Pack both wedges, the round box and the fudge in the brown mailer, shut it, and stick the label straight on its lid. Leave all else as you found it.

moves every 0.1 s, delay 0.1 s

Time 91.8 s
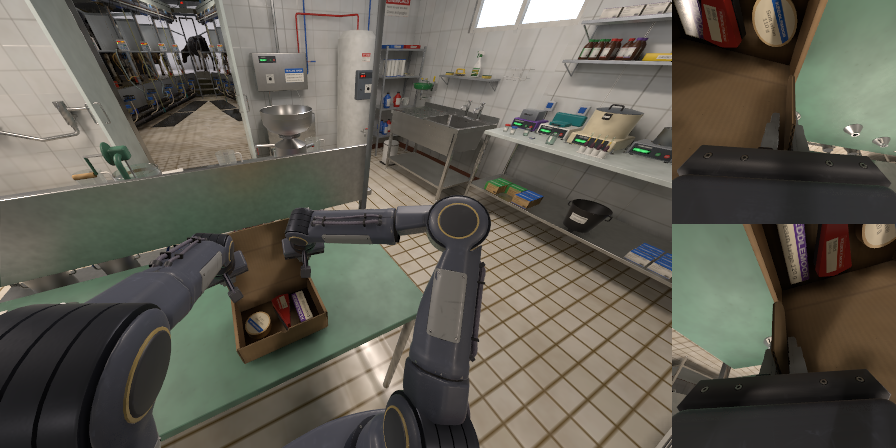C537 R475632375488589543403500474011e554561326 L423632352475589538417501444012e456544262

R509493494505477502500 L497493489505524502500
R511492492506470503505e537500483 L496492486506530502504
R516489493506466504500e545506481 L492489483507533502500
R520487495506466505500e549515484 L490487481508534501500
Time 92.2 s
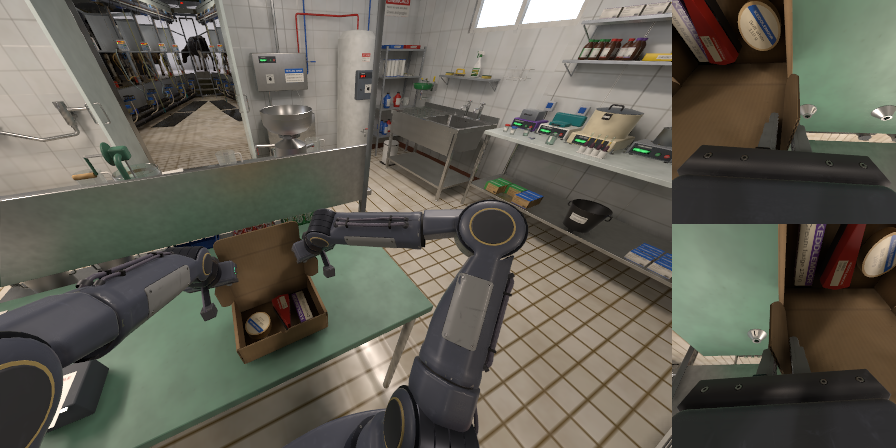C537 R479629373470585542418499443016e565560321 L422629348488585551403501476016e443540253

R523486498505467506500e551527490 L485485480508533500500
R525485500505468506506e550540498 L482484480508533500507
R528485505504468506500 L478484482507532499500
R532484511504467507512 L472483484508533498512
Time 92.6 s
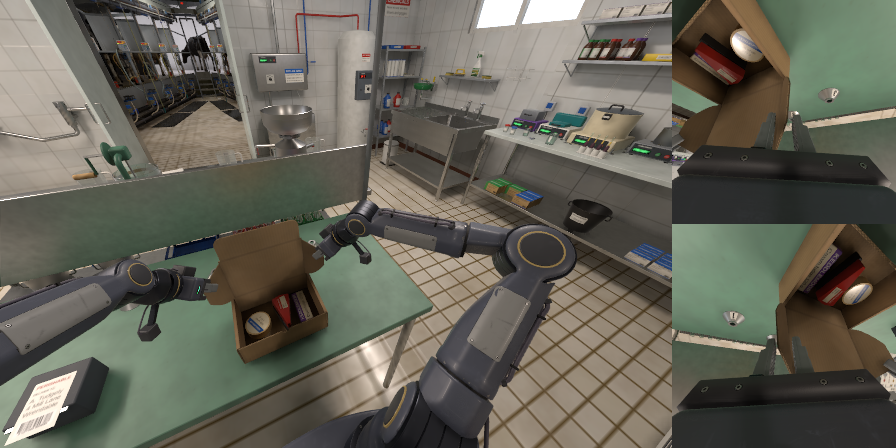C537 R488623373446579529452499412022e585570317 L416623340514579559402501522023e420540238

R525487521503467507500 L469487495508534497500
R511494531501466508514 L468494512507534496514
R496501536500466507500 L473501526506534495500
R489506536500466507500 L479505531506534495500
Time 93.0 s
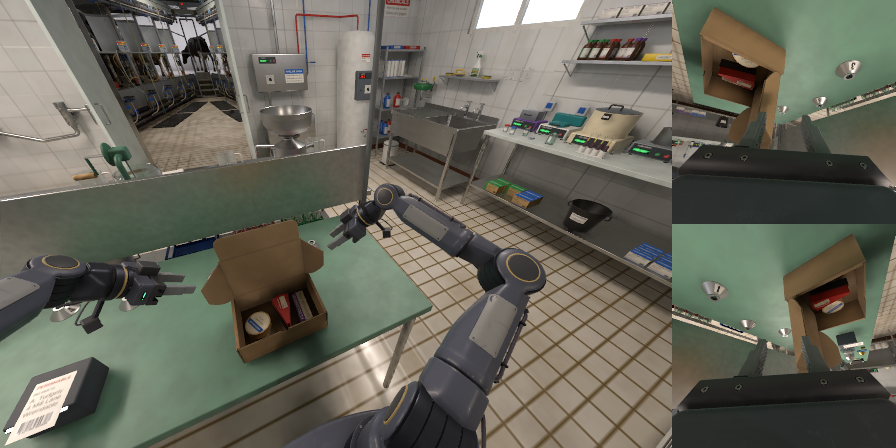C537 R496619383430571501498499400048e592593326 L403619341545572553423501564049e407546241

R482507522500470506512e445530543 L493507526506530495511e474543555
R475510504499474506500 L510509519504525495500e485537546
R475509487499482504500 L523508509503518496500e495521528
R483505476500491501500 L529504496
